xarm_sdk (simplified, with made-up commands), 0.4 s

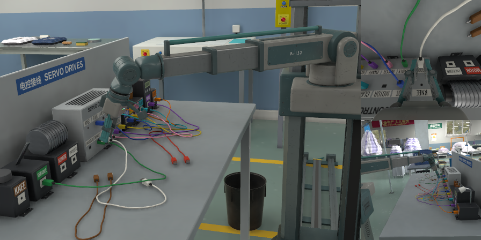R 505 -671 84, -1 -38 -93, 100 -2 0, 14. Base. Camera 1701 -56 537, -91 -28 -30, -28 96 -4
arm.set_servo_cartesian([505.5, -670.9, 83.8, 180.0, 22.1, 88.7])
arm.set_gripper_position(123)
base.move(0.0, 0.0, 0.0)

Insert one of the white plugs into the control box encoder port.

arm.set_servo_cartesian([503.7, -686.0, 50.9, 180.0, 22.0, 89.9])
arm.set_gripper_position(0)
base.move(-0.1, 0.0, 0.0)
